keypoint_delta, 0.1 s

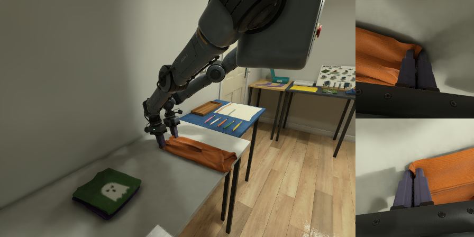R -30 538 972, 21 97 -15, 79 -26 -56, 7. L -104 538 866, 21 97 -15, -79 26 56, 8. Base. Camera 1393, -1 40 92, 100 3 0

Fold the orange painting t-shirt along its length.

R500501499497501503504499497 L501501500503498496496501501 B500500500
